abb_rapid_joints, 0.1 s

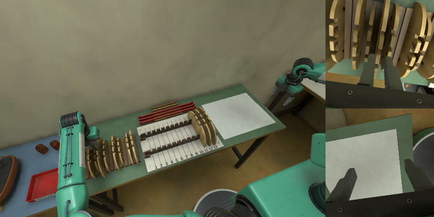R joints 132 71 -124 113 -76 91 -52, 493 -410 981, 0 0 -100, -100 1 0, 82. L joints 110 74 -103 75 94 -97 0, 565 645 962, 0 -1 -100, -1 -100 1, 16. Torso joints 529. Base. Camera 106 392 1646, 63 -17 -76, -31 -95 -5
T_ROB_R: MoveAbsJ [132.1,70.9,-124.0,112.6,-75.8,91.1,-51.6], vmax, fine, tool0;
T_ROB_R: g_MoveTo 82.0;
T_ROB_L: MoveAbsJ [109.6,73.8,-103.3,74.6,94.2,-96.6,-0.2], vmax, fine, tool0;
T_ROB_L: g_MoveTo 15.7;
Set_torso [528.6];
Set_base [0.0,0.0,0.0];

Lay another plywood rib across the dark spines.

T_ROB_L: MoveAbsJ [108.3,74.0,-103.4,74.6,93.9,-95.2,-0.4], vmax, fine, tool0;
Set_base [0.1,0.1,0.0];
